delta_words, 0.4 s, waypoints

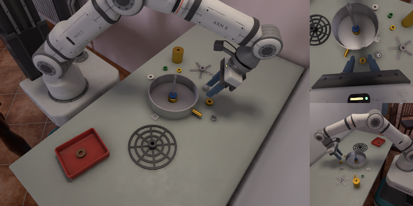R 197 523 476, -42 90 9, 22 1 97, 40. Camera 604, 1 79 62, 100 -1 0

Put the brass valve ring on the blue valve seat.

R right 12 down 37 near 2 tipaway 0
